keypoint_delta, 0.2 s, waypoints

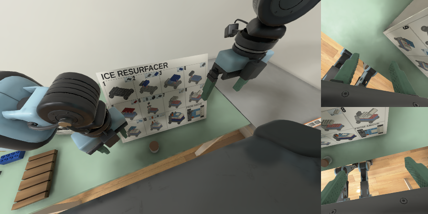R 189 234 236, 0 100 0, 95 0 33, 110. L -146 346 117, -1 100 0, 67 1 74, 58. Base. Camera 478, 0 80 60, 100 0 0

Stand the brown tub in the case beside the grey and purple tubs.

R500500500 L549525508501499501501500501 B500500500
